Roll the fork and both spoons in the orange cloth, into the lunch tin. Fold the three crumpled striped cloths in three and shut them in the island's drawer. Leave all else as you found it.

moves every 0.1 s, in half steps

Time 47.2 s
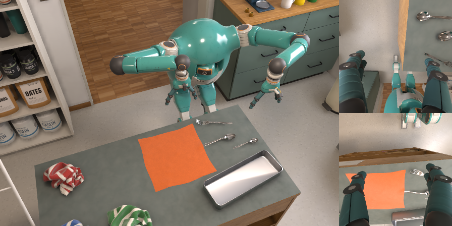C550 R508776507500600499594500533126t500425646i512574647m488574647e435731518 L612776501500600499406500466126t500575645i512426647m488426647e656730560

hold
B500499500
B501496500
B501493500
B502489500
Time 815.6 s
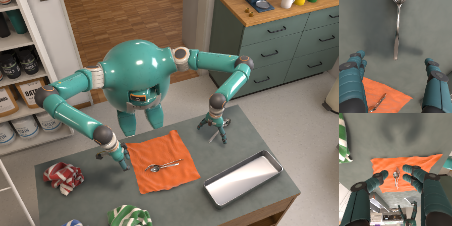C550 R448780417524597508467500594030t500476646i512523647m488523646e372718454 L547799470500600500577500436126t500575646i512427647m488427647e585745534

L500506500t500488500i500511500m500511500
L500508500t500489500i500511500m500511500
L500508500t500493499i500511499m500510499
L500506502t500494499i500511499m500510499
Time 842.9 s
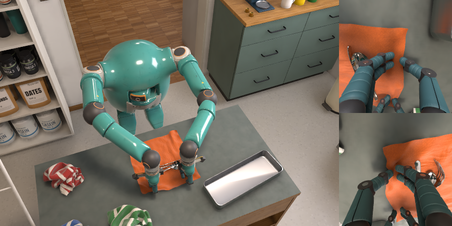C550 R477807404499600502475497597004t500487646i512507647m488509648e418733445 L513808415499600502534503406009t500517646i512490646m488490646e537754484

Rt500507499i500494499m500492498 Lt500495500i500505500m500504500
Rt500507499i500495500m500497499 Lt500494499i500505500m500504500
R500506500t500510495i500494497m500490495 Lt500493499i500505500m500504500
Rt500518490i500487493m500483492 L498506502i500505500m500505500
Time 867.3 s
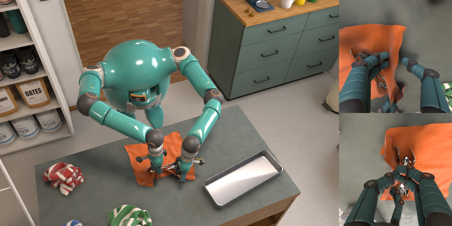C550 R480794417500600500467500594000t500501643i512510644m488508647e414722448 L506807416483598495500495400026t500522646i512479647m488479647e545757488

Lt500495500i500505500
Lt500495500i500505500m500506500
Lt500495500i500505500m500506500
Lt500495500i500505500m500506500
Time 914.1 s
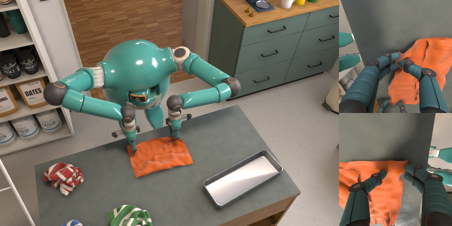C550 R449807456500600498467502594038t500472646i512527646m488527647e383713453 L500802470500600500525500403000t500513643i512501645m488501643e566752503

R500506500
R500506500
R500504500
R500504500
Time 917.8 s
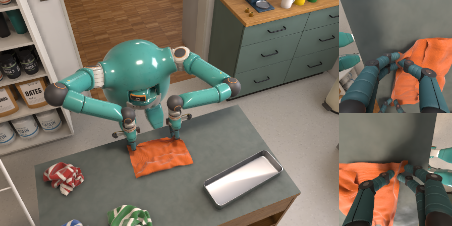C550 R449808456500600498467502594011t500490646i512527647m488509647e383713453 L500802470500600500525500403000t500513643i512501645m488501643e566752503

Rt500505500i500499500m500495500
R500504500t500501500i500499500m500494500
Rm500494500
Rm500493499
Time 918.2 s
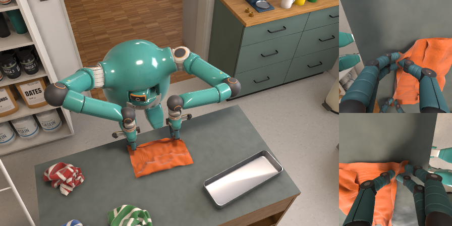C550 R449808456500600498467502594009t500490646i512526647m488507648e383713453 L500802470500600500525500403000t500513643i512501645m488501643e566752503

Rt500505498i500497499m500495498
Rt500515493i500490497m500489494
Rt500523488i500484495m500484491
R498504500t500523487i500484495m500481490
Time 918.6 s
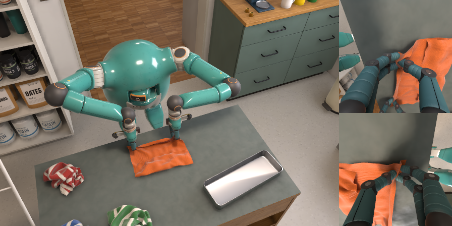C550 R449808456501600498467502594000t500495644i512515643m488506647e383714453 L500802470500600500525500403000t500513643i512501645m488501643e566752503

hold
R498504500t500521488m500480490
Rm500479490
R498506500
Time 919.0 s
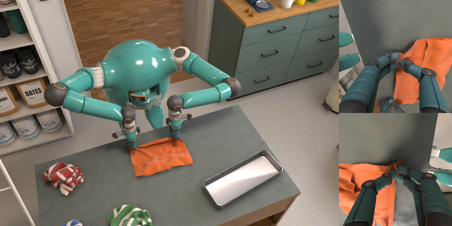C550 R449808456501600498467502594000t500496644i512512643m488506647e383714453 L500802470500600500525500403000t500513643i512501645m488501643e566752503

hold
hold
hold
R498504500
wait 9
R500498498
R503492495
R505486495502500500500i500495499
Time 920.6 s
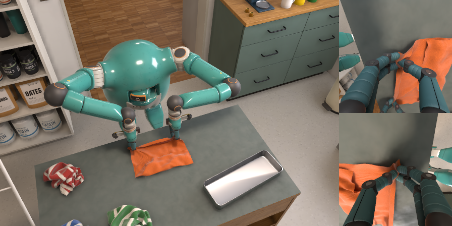C550 R449807456500600498467502594000t500496644i512511642m488507647e383713453 L500802470500600500525500403000t500513643i512501645m488501643e566752503

R505484495
R505482493t500521488
R505482493502500502500
R503484493m500478489
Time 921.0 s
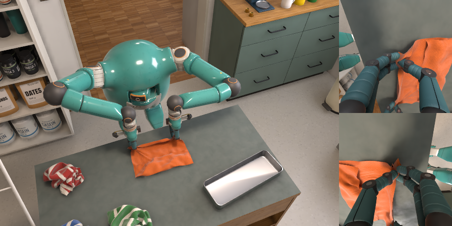C550 R450804455500600500467501594000t500497644i512510643m488507647e383713453 L500802470500600500525500403000t500513643i512501645m488501643e566752503

R503486495i500495498m500477489
R504492497
hold
R500500500t500521487
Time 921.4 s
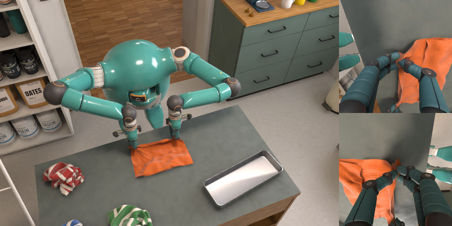C550 R450802454500600500467500594000t500497644i512510643m488507648e383712454 L500802470500600500525500403000t500513643i512501645m488501643e566752503

hold
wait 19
R504484489501500496500 L502484491499498504500
R506466476503498493500 L507468482498496509500
R509462472504498491500 L510464476496494509500
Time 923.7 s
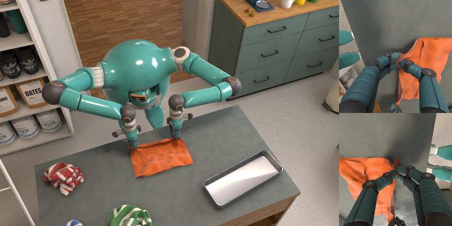C550 R451798452503600501466500594000t500497644i512510643m488507648e380712454 L501798468497600500526500404000t500513643i512501645m488501643e567751504

R511468471504500491500 L511468473498494509500
R510472468502500491500 L511472471498496509500
R512476465501500494500 L510476469497496507500
R511478463501500496500 L512478467497496505500
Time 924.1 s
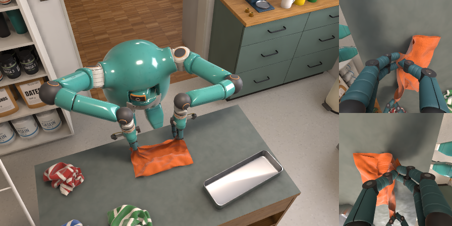C550 R454792445508600503466500594000t500497644i512510643m488507648e378713454 L503792462491600497530500405000t500513643i512501645m488501643e568749505

R513480461501500496500e508498498 L513480463499496504500
R514482459501500496500 L515482460499498504500
R514486459501500496500 L514486459498498502500
R512492459501500496500 L514490459498496502500
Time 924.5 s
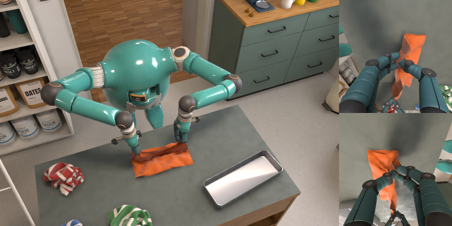C550 R457788436511599505466500594000t500497644i512510643m488507648e380714453 L506788453488599496532500405000t500513643i512501645m488501643e567748504

R514496459502500498500 L514494459499498504500
R514500459504500499500 L514498459503500504500
R516502458506500501500 L514504459505500503500
R516506456506500501500 L514508459506498501500
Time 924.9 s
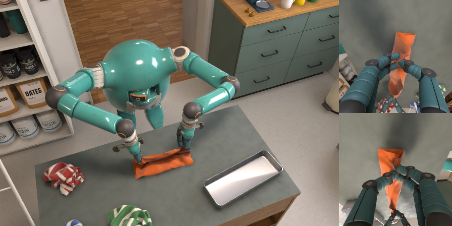C550 R460787427512599508466497594000t500497644i512510643m488507648e385717451 L509787444485599498533503406000t500514643i512501645m488501643e564749501

R514510459507500503500 L514510459506498501500
R514516459507500503500 L514512459506500501500
R515516460504500501500 L513514463504500501500
R508510476 L508510476502500502500
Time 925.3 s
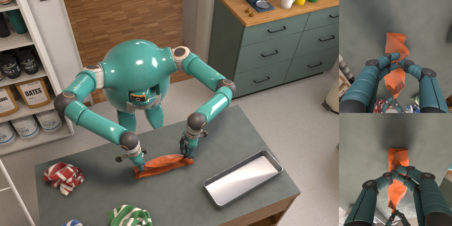C550 R463790418510599513466492594000t500497644i512510643m488507648e393721447 L512790436484599503533508406000t500513643i512501645m488501643e559750496

R503504493500500500500
R500500500
hold
hold
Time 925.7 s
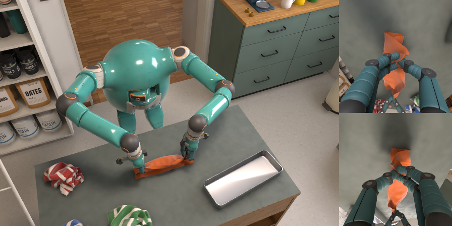C550 R464791417510599513466491594000t500497644i512510643m488507648e394722447 L513790435484599503533509406000t500513643i512501645m488501643e558750496

hold
hold
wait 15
R506508487502500502500 L506508487502500500500
R509516474505500505500 L511516473506500499500
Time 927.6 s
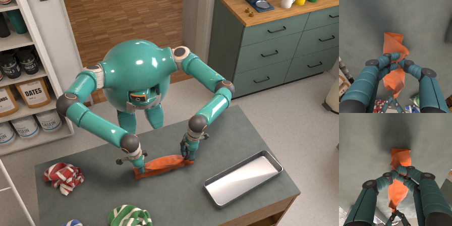C550 R464791416510599513466491594000t500497644i512510643m488507648e395723447 L513791434484599504533509406000t500513643i512501645m488501643e557750495

R510524469505500505500 L512522467506500497500
R511524471503502506500 L508524470506500497500
R508524476501502506500 L508524476
R506526480501500504500 L508526480504502497500
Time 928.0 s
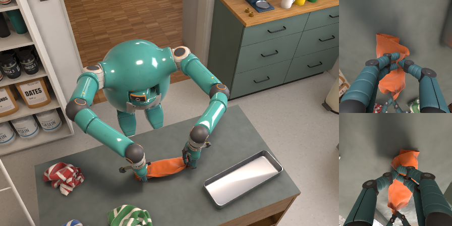C550 R466796410506599516468487594000t500497644i512510643m488507648e403728445 L515796427485599508533513407000t500513643i512501645m488501643e551751491

R507528482 L507528482
R507530482500500502500e526516497 L505530483500500498500
R506530487498500502500 L505534485
R504530489 L504532489500500498500
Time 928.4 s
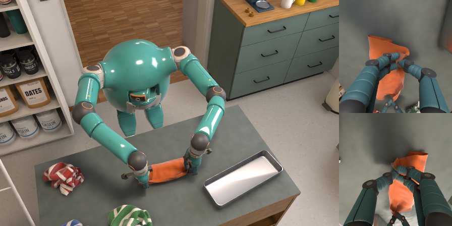C550 R467802406504599516468486594000t500497644i512510643m488507648e408732444 L517803424486599510533514407000t500513643i512501645m488501643e547754489

R501520494 L503520493
hold
L500500500
hold
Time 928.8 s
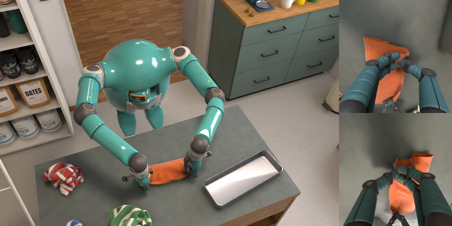C550 R468805406504599516468486594000t500497644i512510643m488507648e409733443 L517805423487599510533513407000t500513643i512501645m488501643e546755488

hold
hold
hold
hold
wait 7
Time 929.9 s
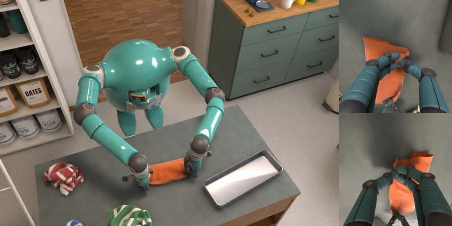C550 R468805406504599516468486594000t500497644i512510643m488507648e409733443 L517805423487599510533513407000t500513643i512501645m488501643e546755488

hold
hold
hold
hold
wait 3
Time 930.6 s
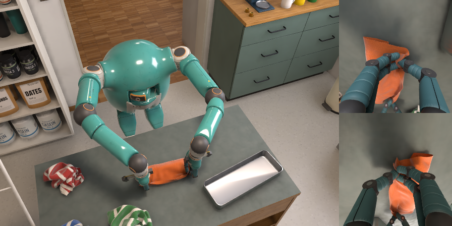C550 R468805406504599516468486594000t500497644i512510643m488507648e409733443 L517805423487599510533513407000t500513643i512501645m488501643e546755488

Rt500520488
R502502498498500500500t500513492i500498499m500483492 L500500498t500487495i500509495m500503498
Rt500498498i500503502m500498497 L500500498498500498500t500497500i500494500m500492502
R502500498498498500500t500486501i500507504m500509499 L500500498t500504502i500483501m500483503
Rt500483501i500508504m500511499 Lt500507502i500481501m500482503
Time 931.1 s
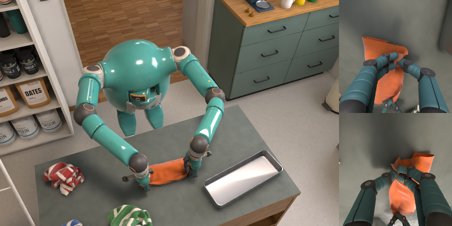C550 R468805405504599515467487594000t500494643i512513645m488508646e409733443 L517805423488599509533512406000t500512643i512496645m488494644e547755489

R502500498498500498500t500484502m500512500 L500500498498500500500i500484501m500486502
R502502498498500498500t500493501m500506500 L500500498i500492501m500494501
R500500500498500500500t500499500i500501500m500502500 L502500500498500498500i500498500
R500500500498500500500t500501500
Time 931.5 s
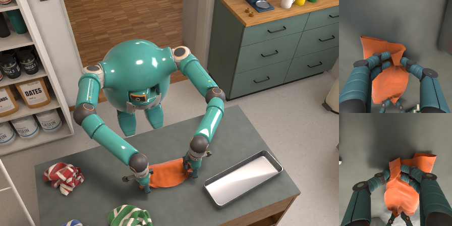C550 R468805405504599513467489594021t500480645i512518647m488519646e409733443 L517805422488599507533511406021t500519645i512481647m488482646e547755489

hold
hold
hold
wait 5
R504496489495500497500 L504498487496500499500
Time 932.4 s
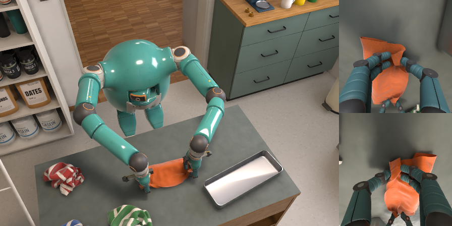C550 R468805404504599512467490594021t500481645i512518647m488519646e409733444 L517805422489599507533510406021t500520645i512482646m488482646e547755489

R508494478491500496500 L506494476491500498500
R507490482491500496500 L504490481491500498500
R504486491491500498500 L504488489491500498500
R499482496493500497500 L506482497493500497500
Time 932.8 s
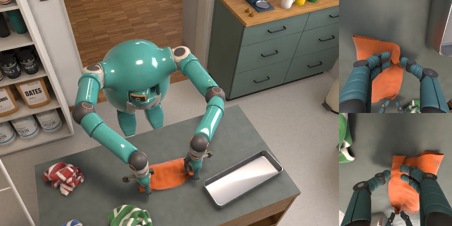C550 R469802401507600506467497594021t500481645i512518647m488519646e408732444 L518803418491600500533503406021t500520645i512482646m488482646e547754489

R496480499496500499500 L504478501496500499500
R493474497496500499500 L505474503496500499500
R495472497 L507474503
R496482499 L506482501498500500500
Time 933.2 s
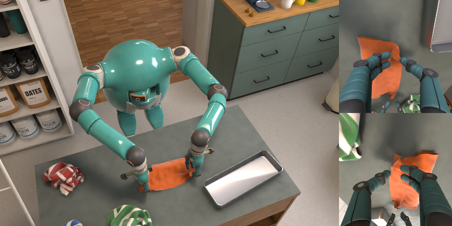C550 R468797401508600503466500594021t500481645i512518647m488519646e406728445 L520798419491600498533501406021t500520645i512482646m488482646e549751490

R498496500
hold
hold
hold
R492496512500500498500t500496500i500505500m500504500 L501496516t500505500i500495500m500495500
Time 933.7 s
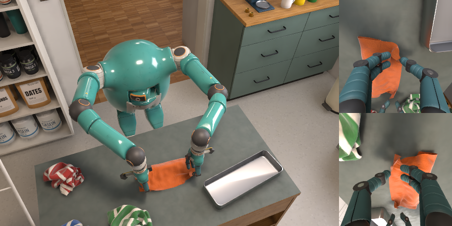C550 R468797401508600503466500594021t500481645i512518647m488519646e406728445 L520797419491600497533501406021t500520645i512482646m488482646e549751490

R484492521t500487500i500513500m500513500 L501492528t500513500i500487500m500487500
R481490526500500498500t500479500i500521500m500520500 L505490534498500502500t500521500i500479500m500479500
R481492528502500498500t500478500i500522500m500522500 L505492534t500521500i500479500m500479500
R481492526502500498500m500515500 L504492532500500502500i500485500m500485500
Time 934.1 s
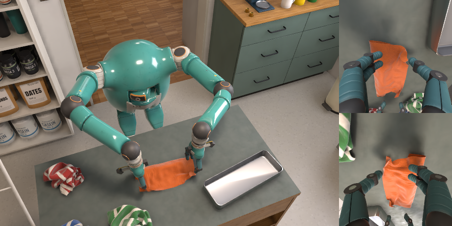C550 R464795407510599504467500594062t500459646i512539647m488539647e398725446 L521795426490599496533500406062t500541646i512461647m488461647e556751495

R481492526502500498500t500493500 L502492532500500502500
R481492526501500496500 L504492532499500504500
R481492526i500501500 L504492532
R481490526 L504490532
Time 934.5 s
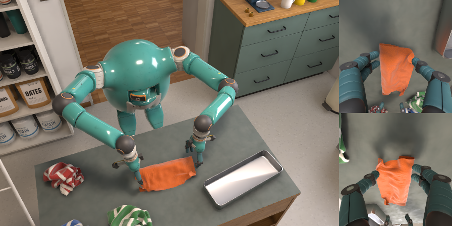C550 R460793412512599504467501594071t500455646i512544647m488543647e390722447 L521793433488599495533500406071t500545645i512456647m488457647e563751500

R482492524502500498500 L502490530500500502500
R489496514 L502494520
Re499492504
hold
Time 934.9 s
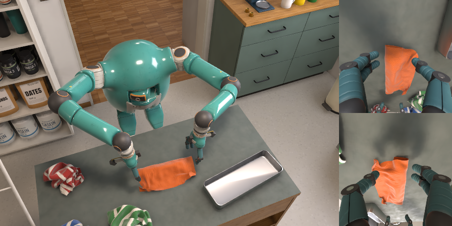C550 R458793415513599504467500594071t500455646i512544647m488544647e386720449 L522792437488599495534500406071t500545645i512456647m488456647e566750502

R502500500
hold
hold
R500510508499500504500t500505500i500495500m500495500 L496512501502500498500t500498500i500502500m500502500
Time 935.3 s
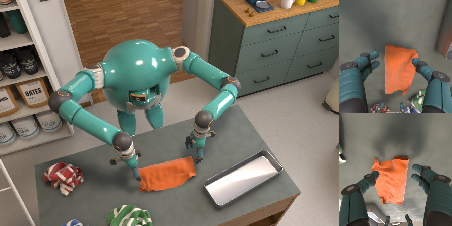C550 R458793415513599504467500594071t500455646i512544647m488543647e386720449 L521792436488599496534500406071t500545645i512456647m488456647e566750502

R499520515498500509500 L493522503501500494500t500489500i500508500m500508500
R501524514498500509500t500505500m500495500 L493528503502500491500t500497500i500502500m500502500
R501524514498500509500t500501500i500499500m500499500 L494526503502500491500t500488499i500510499m500509499
R500524512498500509500t500507499i500494499m500494499 L494526501502500491500t500502500i500499500m500499500
